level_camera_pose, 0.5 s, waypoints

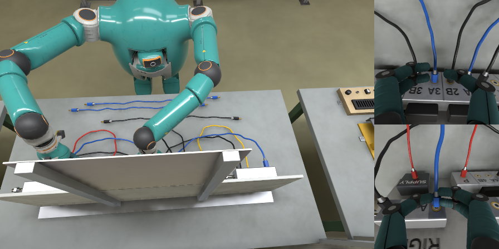R -383 747 176, 4 96 -29, 99 -1 11, 8, tips 0 -14 130, 12 10 130, -12 13 132. L -107 846 213, 1 99 -15, 100 0 6, 23, tips 0 21 129, 12 -19 131, -12 -19 131. Base. Camera 931, 3 90 44, 100 -3 0
R404687294504596471599499511008t500500500i500500500m500500500 L473711303501599485600500506023t500500500i500500500m500500500 B500500500

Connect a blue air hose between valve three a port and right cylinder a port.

R404686292504596471599499510000t500520486i500484490m500482489 L473712303501599485600500506023m500499500
